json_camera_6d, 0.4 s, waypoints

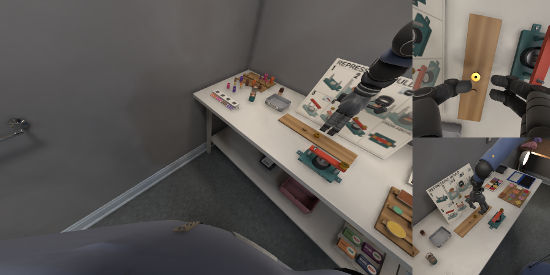R 550 -44 616, 1 64 77, -74 53 -43, 33, tips 0 -29 159, 15 27 160, -15 27 160. Base. Camera 545, -1 -63 -77
{"arm": {"position": [0.550, -0.044, 0.616], "rotation": [0.678, 0.565, -0.471, -0.735, 0.526, -0.427], "gripper": 0.033, "thumb": [0.000, -0.029, 0.159], "index": [0.015, 0.027, 0.160], "middle": [-0.015, 0.027, 0.160]}, "base": [0.000, 0.000, 0.000]}

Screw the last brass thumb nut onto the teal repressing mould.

{"arm": {"position": [0.554, -0.028, 0.668], "rotation": [0.938, 0.265, -0.225, -0.348, 0.728, -0.591], "gripper": 0.033, "thumb": [0.000, -0.029, 0.158], "index": [0.015, 0.027, 0.160], "middle": [-0.015, 0.027, 0.160]}, "base": [0.000, 0.000, 0.000]}
